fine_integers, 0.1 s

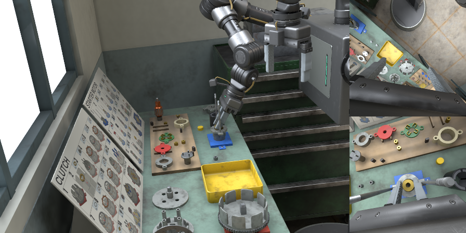R 454 -100 868, 50 0 -87, -1 -100 0, 29. L 320 271 1160, 0 0 -100, -47 88 0, 110. Base. Camera 637 1266 1490, -2 -92 -39, -99 6 -10
45422,-9986,86811,30333,-100,8132,2908,31958,27064,116015,7627,-30457,28,11000,0,0,0

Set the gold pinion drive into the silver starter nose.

45423,-9961,86799,30348,-101,8126,4408,31957,27072,116015,7627,-30457,29,11000,8,0,-1
